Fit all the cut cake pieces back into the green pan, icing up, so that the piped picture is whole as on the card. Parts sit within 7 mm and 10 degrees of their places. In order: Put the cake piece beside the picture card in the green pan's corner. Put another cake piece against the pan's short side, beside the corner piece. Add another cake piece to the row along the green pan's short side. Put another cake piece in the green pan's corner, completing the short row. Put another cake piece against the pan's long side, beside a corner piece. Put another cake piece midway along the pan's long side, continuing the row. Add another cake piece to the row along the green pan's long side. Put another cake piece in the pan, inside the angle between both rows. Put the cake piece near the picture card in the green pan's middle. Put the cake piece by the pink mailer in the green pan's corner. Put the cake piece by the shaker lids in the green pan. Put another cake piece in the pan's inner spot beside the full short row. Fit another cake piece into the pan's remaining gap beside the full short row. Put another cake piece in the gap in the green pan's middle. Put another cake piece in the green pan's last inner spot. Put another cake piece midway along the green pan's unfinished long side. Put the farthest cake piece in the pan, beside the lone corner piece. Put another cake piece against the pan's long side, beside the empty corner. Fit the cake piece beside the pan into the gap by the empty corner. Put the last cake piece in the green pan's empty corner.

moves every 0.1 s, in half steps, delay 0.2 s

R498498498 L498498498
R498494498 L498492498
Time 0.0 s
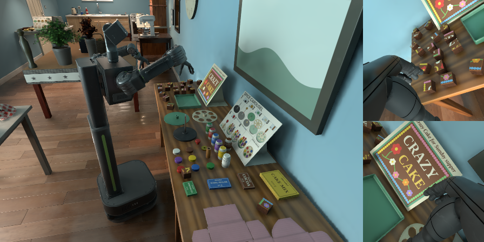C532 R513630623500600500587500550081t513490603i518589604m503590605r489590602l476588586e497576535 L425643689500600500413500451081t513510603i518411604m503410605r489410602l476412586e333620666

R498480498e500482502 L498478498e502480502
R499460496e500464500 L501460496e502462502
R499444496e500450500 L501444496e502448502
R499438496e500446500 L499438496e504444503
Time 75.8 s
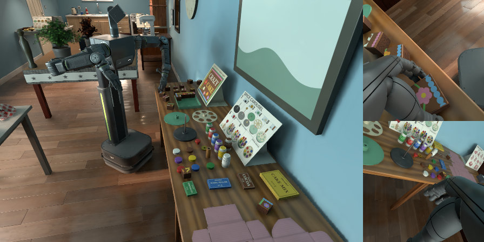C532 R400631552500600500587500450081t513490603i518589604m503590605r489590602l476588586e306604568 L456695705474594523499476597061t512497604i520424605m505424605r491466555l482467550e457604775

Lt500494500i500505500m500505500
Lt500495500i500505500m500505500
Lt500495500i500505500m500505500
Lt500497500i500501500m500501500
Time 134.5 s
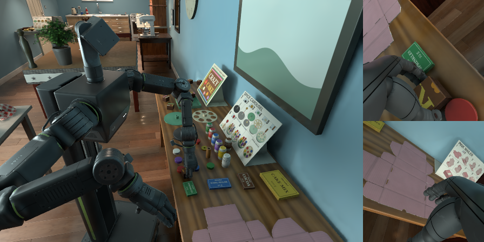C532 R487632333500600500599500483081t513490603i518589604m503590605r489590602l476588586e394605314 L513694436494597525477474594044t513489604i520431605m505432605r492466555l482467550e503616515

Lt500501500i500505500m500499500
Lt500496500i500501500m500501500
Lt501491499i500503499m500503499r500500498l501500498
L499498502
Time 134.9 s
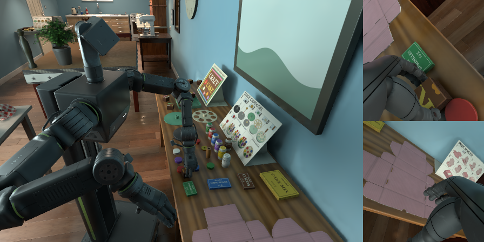C532 R487632333500600500599500483081t513490603i518589604m503590605r489590602l476588586e394605314 L513694436494597525477474594041t512489604i520435606m505434605r492466555l482467550e503616515

L499488502t501491499i499505499m500505499r500500498
L499474502r499500498l500500498
L498452503r499500498l500500498e506468506
L498430503r500500498
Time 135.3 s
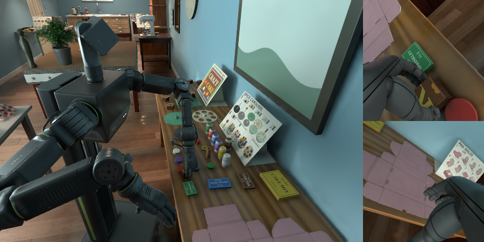C532 R487632333500600500599500483081t513490603i518589604m503590605r489590602l476588586e394605314 L513693436494597525477475594038t513486604i520435605m505435605r492466553l483467548e503615515

L496408502
L497394501t500492499i500505500r500500498l500500498
L499384502
L499378502
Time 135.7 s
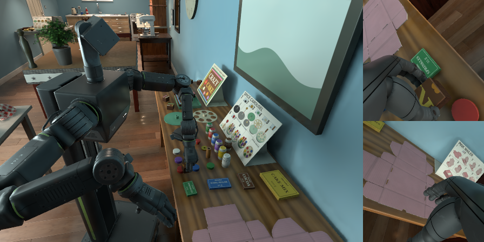C532 R487632333500600500599500483081t513490603i518589604m503590605r489590602l476588586e394605315 L513678436494597525477475594036t513485604i520436605m505436605r492466551l482467546e504606518

L498376503m500504499r500499498l500499499e500432514
L496380502e498432511
L496390502
L497404501
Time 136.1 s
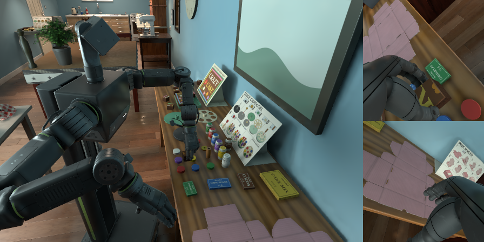C532 R487632333500600500599500483081t513490603i518589604m503590605r489590602l476588586e394605315 L513660436494597524477475594035t512485604i520437606m506437605r492466549l482466544e504595520

L499428502
L499450502
L498472503
hold
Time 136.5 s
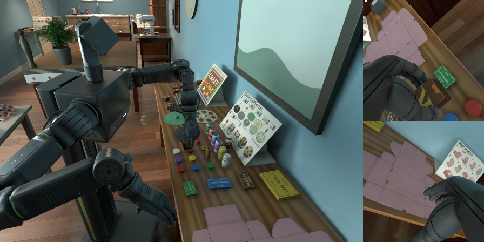C532 R487632333500600500599500483081t513490603i518589604m503590605r489590602l476588586e394605315 L513644436494597524477475594035t512484604i520437606m506437605r492465548l482466544e503589521

hold
L499498502
Lt501492499i500505499m499504500r500499499l500499499
hold
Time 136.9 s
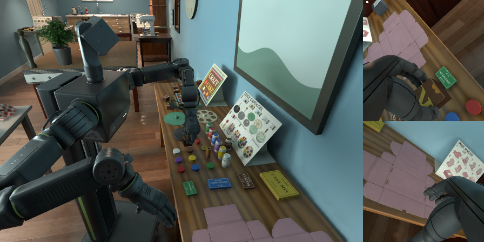C532 R487632333500600500599500483081t513490603i518589604m503590605r489590602l476588586e394605315 L513642436494597525477475594035t512484604i520437606m506437605r492465548l482466544e503588521

B499503500
B498507500
B498513500
B497519500
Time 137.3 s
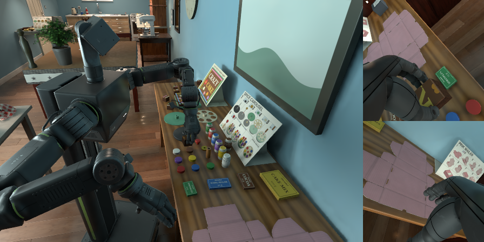C532 R487632334500600500599500483081t513490603i518589604m503590605r489590602l476588586e394605316 L513642438494597525477474594034t512484604i520438605m505437605r492464547l482465543e503588523

B495524500
B494529500
B493534501
B492538501
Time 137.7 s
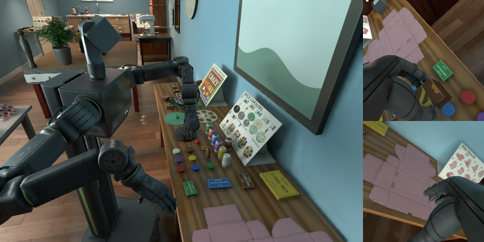C532 R487632346500600500599500484081t513490603i518589604m503590605r489590602l476588586e394605326 L513642450494597525477474594034t512484604i520438605m505437605r492464547l482465543e503588533

B491542500
B491547500
B490552500
B489555500
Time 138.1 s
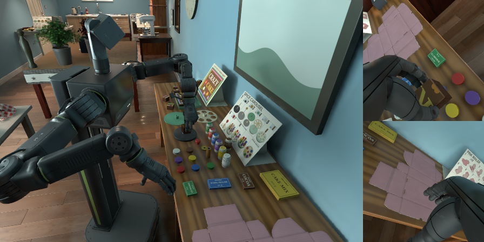C532 R486632366500600500599500484081t513490603i518589604m503590605r489590602l476588586e393605345 L512642469494597525477474594034t512484604i520438605m505437605r492464547l482465543e502588552

B488558501
B487562501
B487565500
B487566500
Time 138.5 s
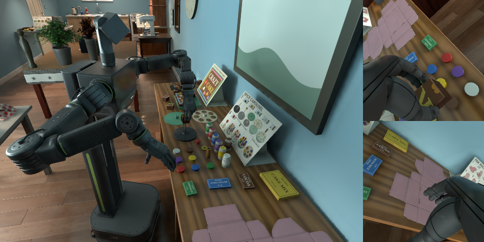C532 R486632389500600500599500484081t513490603i518589604m503590605r489590602l476588586e392605371 L511642492494597525477474594034t512484604i520438605m505437605r492464547l482465543e501588578

B486568501
B485570501
B486572501
B486572500
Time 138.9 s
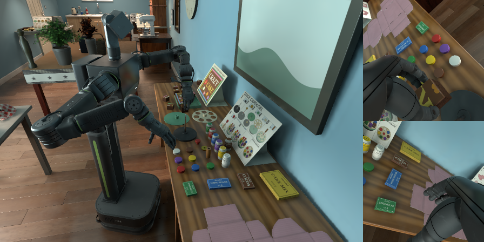C532 R485632423500600500599500484081t513490603i518589604m503590605r489590602l476588586e391605401 L510642527494597525477474594034t512484604i520438605m505437605r492464547l482465543e500588608

B485573500
B485573501
B485572501
B486571500
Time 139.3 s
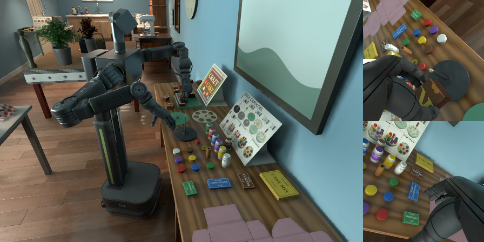C532 R484632452500600500599500484081t513490603i518589604m503590605r489590602l476588586e391605433 L509642556494597525477475594034t512484604i520438605m505437605r492464547l482465543e499588641

B486570500
B486568501
Li499504500m501504499 B486566501
B487564500
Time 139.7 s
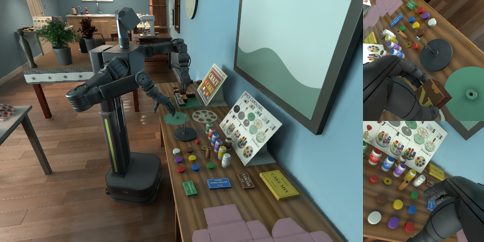C532 R483632487500600500599500484081t513490603i518589604m503590605r489590602l476588586e390605464 L508642591494597525476475594034t512484604i520438605m505437605r492464547l482465543e497588672

B488561500
B488558501
B489555501
B490551500
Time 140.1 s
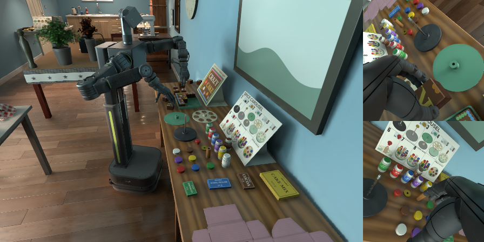C532 R482631511500600500599500484081t513490603i518589604m503590605r489590602l476588586e389605492 L507642615494597524476475594034t512484604i520438606m506437605r492464547l482465543e496588700

B491547500
B491543500
B492538501
B493533501
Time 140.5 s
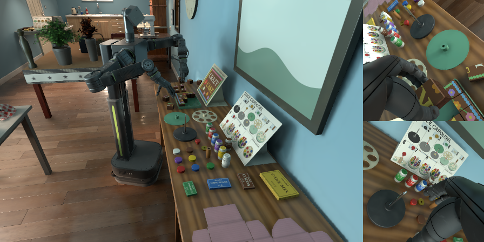C532 R481631535500600500599500484081t513490603i518589604m503590605r489590602l476588586e388605513 L506642638493597524476475594034t512484604i520438606m506437605r492464547l482465543e495588721

B494528500
B495523500
B497518500
B498512500
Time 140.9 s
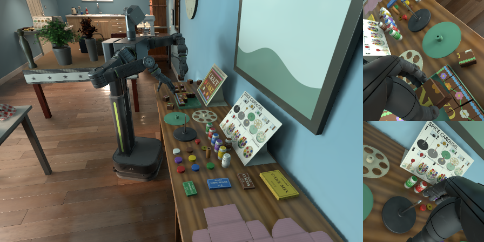C532 R480631546500600500599500485081t513490603i518589604m503590605r489590602l476588586e387605526 L505642649494597524476475594034t512484604i520438606m506437605r492464547l482465543e494588734

B499507500
hold
hold
hold
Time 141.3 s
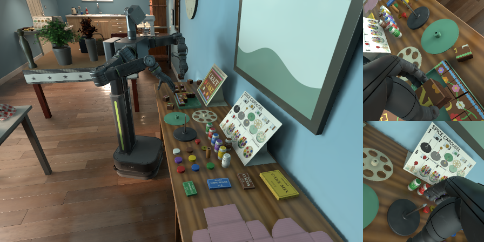C532 R481631549500600500599500485081t513490603i518589604m503590605r489590602l476588586e388605530 L505642653493597524476475594034t512484604i520438606m506437605r492464547l482465543e494588738

hold
hold
L501512498
L508530488500502500500
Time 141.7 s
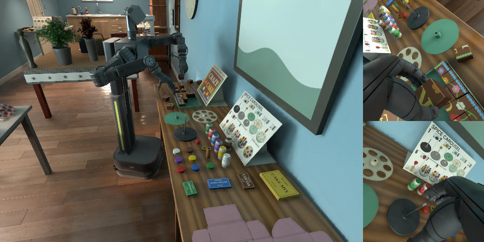C532 R481632549500600500599500485081t513490603i518589604m503590605r489590602l476588586e387605530 L505642653494597525476475594034t512484604i520438606m506437605r492464547l482465543e494588738

L517560475500504500500
L526588462500506500500
L533612452498506499500
L536624447498508499500e518568430
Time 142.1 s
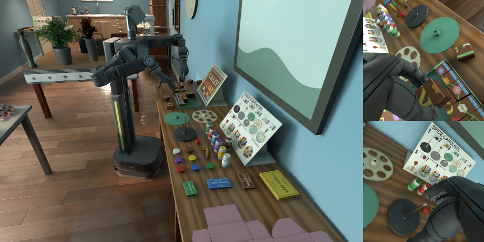C532 R480632549500600500599500485081t513490603i518589604m503590605r489590602l476588586e387605530 L508651649493597525478474594034t513484604i520438606m506437605r492464547l482465543e497593733

L535624449498508499500e513566431
L531612454498506496500e508562431
L523586462498504496500
L514560476498504496500
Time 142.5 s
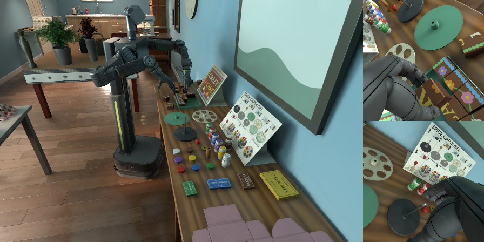C532 R481632549500600500599500485081t513490603i518589604m503590605r489590602l476588586e387605530 L515672639494597525482474595034t513484604i520437606m506437605r492464547l482465543e499604721

L508532488
L502514497
hold
hold
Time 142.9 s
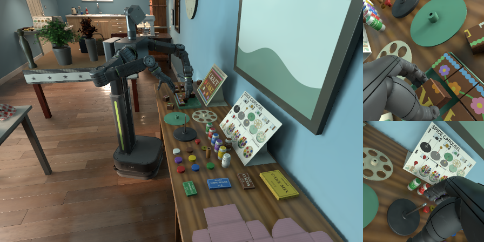C532 R481632549500600500599500485081t513490603i518589604m503590605r489590602l476588586e387605530 L517680636496597525484475595034t513484604i520437606m506437605r492464547l482465543e499609716

hold
L499514502
L499530502
L499544502t502492499i499504499m499504499
L498550503
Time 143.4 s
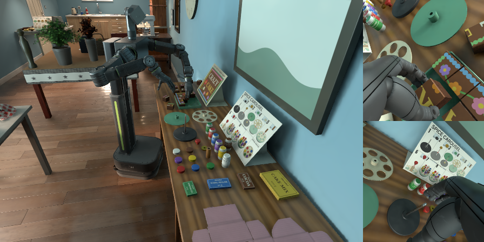C532 R481632549500600500599500485081t513490603i518589604m503590605r489590602l476588586e387605530 L517681636496597525484475595034t513484604i520437606m506437605r492464547l482465543e499611716

L494542505
L490532508
L491520506
L492512504
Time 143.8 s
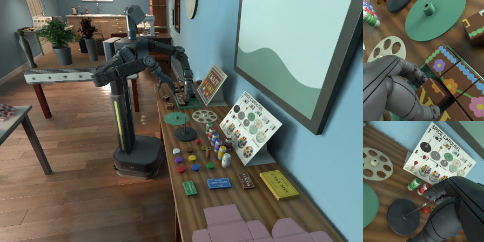C532 R481632549500600500599500485081t513490603i518589604m503590605r489590602l476588586e387605530 L517689636496597525484475595034t514484604i519437606m505438605r492464547l482465543e498615715

hold
Lt500492499i500505499
hold
hold
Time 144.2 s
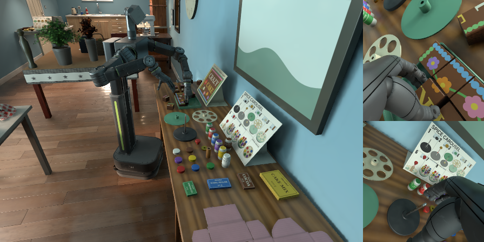C532 R480632549500600500599500485081t513490603i518589604m503590605r489590602l476588586e387605530 L516691637496597525484475595034t514484604i519437606m505438605r492464547l482465543e498616715

hold
L499498502t500496500i500502500m500502500
L498496499t501500500i499500500m500500501
L499492497t500501500i500499500m500499500
L499486497t500502500i500498500m500498500
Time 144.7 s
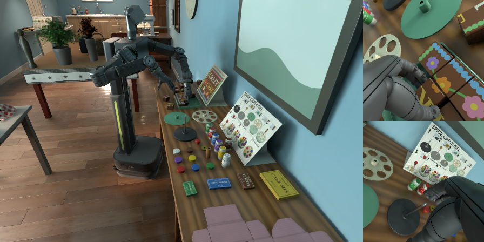C532 R481632549500600500599500485081t513490603i518589604m503590605r489590602l476588586e387605530 L516692637496597525484475595035t513485605i520437606m505437606r492464547l482465543e498616715

L498474503t500502500i500498500m500498499
L498458511500498500500t500503500i500497500m500496500e505472513
L504436527500490500500t499508500i500492500m500492500r500501504l500500502e506458531
L512422547500476500500t499510500i500490500m500490500r500501503l500502504e503448548
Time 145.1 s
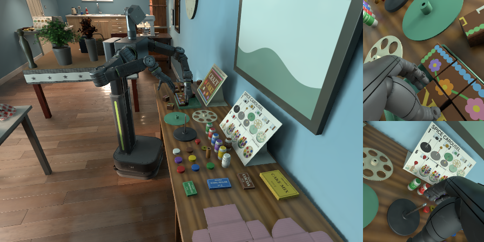C532 R481632549500600500599500485081t513490603i518589604m503590605r489590602l476588586e387605530 L516688636496597525483475595040t514487605i519435606m505435605r492464547l482465543e498614716

L523436576499458502500t499508500r500502504l501503504
L531460603501440503500r500501504l501502504
L538482622501428503500l500500502
L541492632502422501500i501499500m500499500r500499503l500500502
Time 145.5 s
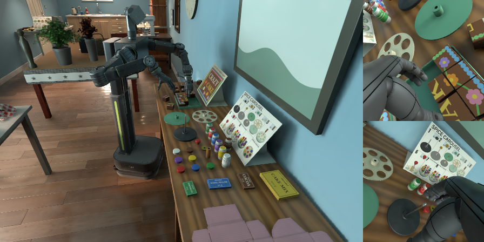C532 R481632549500600500599500485081t513490603i518589604m503590605r489590602l476588586e387605530 L518678645492597523468476591058t513496605i519426606m505426605r492466551l482467547e497606728

L540498636500420500500r500500502
L542500637500420500500e457488589
L541500639500418500500l500500501
L541500639502418501500
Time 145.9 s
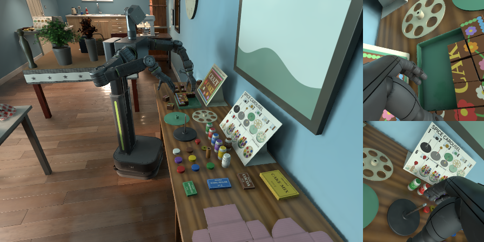C532 R481632549500600500599500485081t513490603i518589604m503590605r489590602l476588586e387605530 L526676670481597515426476563060t512497605i520425606m505425605r492466555l482467549e490605745

L541500639502418501500
L541500639502420501500
L541500639502420501500e462492545
L541500639502420501500
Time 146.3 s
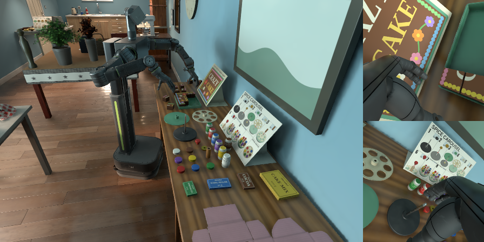C532 R481631549500600500599500485081t513490603i518589604m503590605r489590602l476588586e387606530 L532676691476597506407475526060t512497605i520424606m505425605r492466555l482467550e482604757

L541500639503418499500
L539500638503418499500
L539500638503418499500
L539502638502418501500
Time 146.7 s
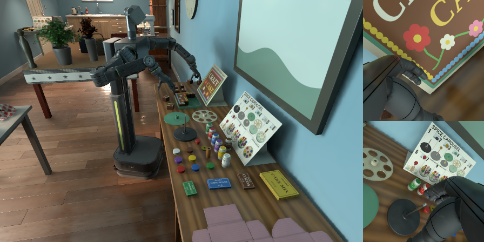C532 R481631549500600500599500485081t513490603i518589604m503590605r489590602l476588586e387605530 L540676714475597494406474479060t512497605i520424606m505425605r492466555l482467550e476603763

L539510638500420500500e496504502
L538520637501420498500e507506493
L536534628503424499500e514512483
L531544615503430499500e522522474
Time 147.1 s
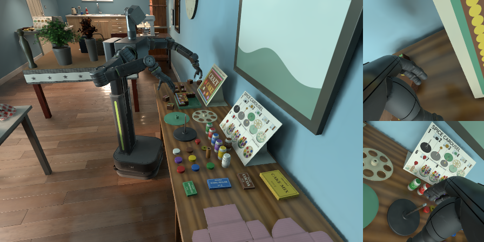C532 R481631549500600500599500485081t513490603i518589604m503590605r489590602l476588586e387605530 L547677738481597482427474437060t512497605i520424606m505425605r492466555l482467550e475604765

L523542588503448499500
L516534559503464499500
L507522529
L502510511501492498500
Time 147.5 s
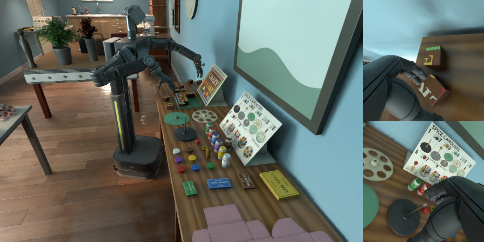C532 R481631549500600500599500485081t513490603i518589604m503590605r489590602l476588586e387605530 L553685758489597477458474413060t512497605i520424606m505425605r492466555l482467550e478607761

hold
hold
hold
hold
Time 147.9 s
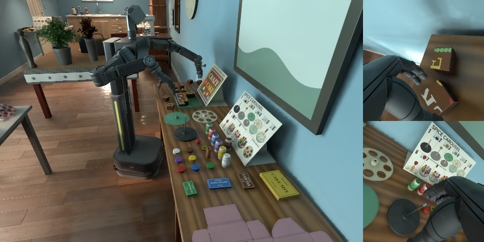C532 R481631549500600500599500485081t513490603i518589604m503590605r489590602l476588586e387605530 L553686759490597477461475411060t512497605i520424606m505425605r492466555l482467550e479608760

hold
L497498498
hold
L498498499
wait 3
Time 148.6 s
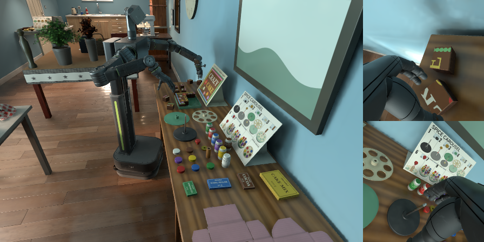C532 R481631549500600500599500485081t513490603i518589604m503590605r489590602l476588586e387605530 L553686759490597477461475411060t512497605i520424606m505425605r492466555l482467550e479608760

L497520501500502500500
L497540498500504500500
L497546498
L498540499
L497524501
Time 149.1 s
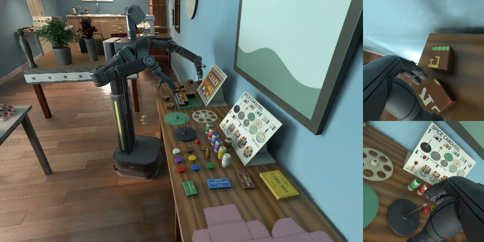C532 R481631549500600500599500485081t513490603i518589604m503590605r489590602l476588586e387605530 L553691759490597477460475412060t512497605i520424606m505425605r492466555l482467550e479611758

L497510501500500500500
hold
hold
hold
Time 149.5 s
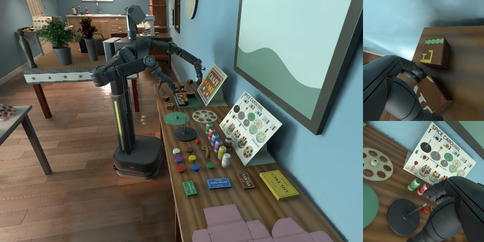C532 R481631549500600500599500485081t513490603i518589604m503590605r489590602l476588586e387605530 L553694759489597477460475412060t512497605i520424606m505425605r492466555l482467550e480613757

Lt500496500i500504500m500505500
hold
Lt500496500m500505500
Lt500496500i500504500m500505500
Lt500496500i500504500m500505500
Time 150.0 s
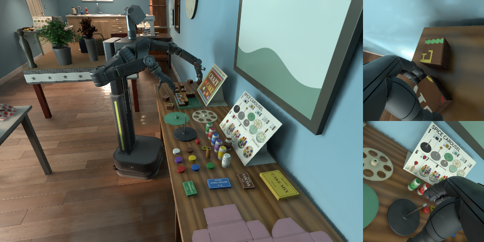C532 R481631549500600500599500485081t513490603i518589604m503590605r489590602l476588586e387605530 L553694759489597477460475412052t513494605i520428606m505429605r492466555l482467550e480613757

Lt500496500i500504500m500505500
Lt500496500i500505500m500501500
Lt500501500i500505500
Lt500501500i499500500m500501500
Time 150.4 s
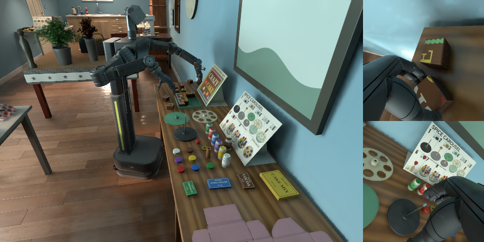C532 R481631549500600500599500485081t513490603i518589604m503590605r489590602l476588586e387605530 L553694759489597477460475412046t513491605i520432606m505433606r492466555l482467550e480613757

Lt500495499i499501499m500504499
Lt501489499i499502499m500505499r500500498l501500498
Lt501491499i500504499
L497488501t500492500i500505500m500506499r500500497
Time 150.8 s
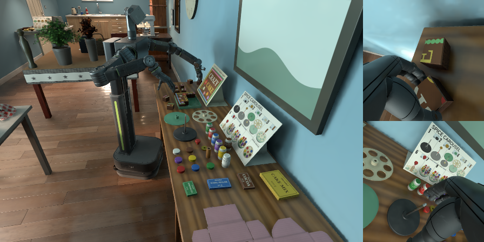C532 R481631549500600500599500485081t513490603i518589604m503590605r489590602l476588586e387605530 L553694759489597477460475412044t513490604i520433605m505434605r492466555l482467550e480613757

L497466501i500506500l501500498
L498434499500502500500t500492500m500506499r500500498
L497404493500506500500r500500498l500500498
L491396477500518500500e481450531
